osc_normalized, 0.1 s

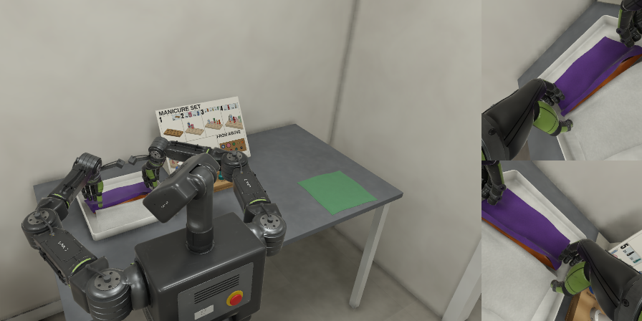R 651 -90 59, -17 -2 -99, 98 7 -17, 46, tips 15 16 124, 21 77 126, 4 78 126, -13 78 122, -27 80 109. L 651 117 63, -14 2 -99, -99 8 15, 46, tips 15 -16 125, 21 -77 125, 4 -77 125, -13 -77 121, -27 -79 109. Base. Camera -606 304 967, 72 -47 -51, -52 -85 5

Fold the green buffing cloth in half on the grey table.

[-0.026, 0.002, 0.035, 0.003, -0.046, 0.000, 0.03, 0.000, 0.000, 0.000, 0.000, 0.000, 0.000, 0.000, 0.000, 0.000, 0.000, 0.000, 0.000, 0.000, 0.000, 0.000, -0.027, 0.002, 0.034, 0.002, -0.048, 0.000, 0.03, 0.000, 0.000, 0.000, 0.000, 0.000, 0.000, 0.000, 0.000, 0.000, 0.000, 0.000, 0.000, 0.000, 0.000, 0.000, 0.000, 0.000, 0.000]
